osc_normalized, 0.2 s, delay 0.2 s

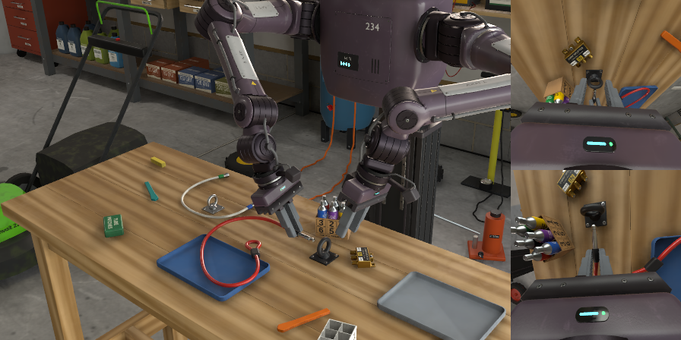R 477 59 43, -16 34 -93, 98 -1 -17, 12. L 465 194 89, 16 -31 -94, 99 -1 17, 34. Base. Camera 1419 837 778, -66 -62 -43, -67 74 -5

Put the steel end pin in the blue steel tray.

[0.000, -0.002, -0.002, 0.000, 0.000, 0.000, 1.00, 0.005, 0.001, -0.003, 0.000, 0.000, 0.000, 0.38, 0.000, 0.000, 0.000]
